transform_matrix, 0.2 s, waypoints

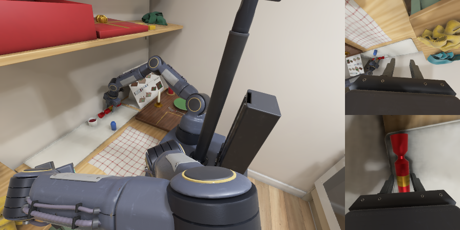R 690 -224 788, 31 0 -95, -95 2 -31, 47. L 345 373 1010, 58 -38 -72, 54 84 0, 40. Base. Camera -40 505 1472, 26 -77 -58, -91 -39 11
right matrix: -0.018 -0.950 0.311 0.690 -1.000 0.018 -0.003 -0.224 -0.002 -0.311 -0.950 0.788; gripper: 0.047
left matrix: -0.605 0.543 0.582 0.345 0.390 0.840 -0.378 0.373 -0.694 -0.002 -0.720 1.010; gripper: 0.040
base: 0.000 0.000 0.000

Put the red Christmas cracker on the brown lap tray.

right matrix: -0.018 -0.950 0.310 0.690 -1.000 0.018 -0.003 -0.223 -0.003 -0.310 -0.951 0.789; gripper: 0.044
left matrix: -0.605 0.543 0.582 0.346 0.391 0.840 -0.377 0.373 -0.694 -0.001 -0.720 1.010
